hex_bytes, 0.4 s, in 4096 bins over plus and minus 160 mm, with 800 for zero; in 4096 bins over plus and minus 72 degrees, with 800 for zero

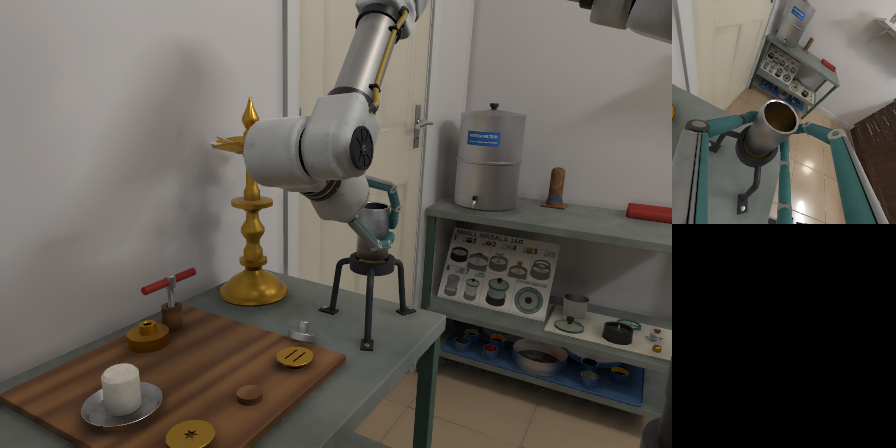R 86 229 813, 49 50 71, 84 -4 -54, 33, tips 0 -48 200, 6 6 200, -10 7 201. Camera 400, 1 27 96, 100 -2 0

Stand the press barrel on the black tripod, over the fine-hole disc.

7B28058267FE7FC805E4B800800800800800800800800800
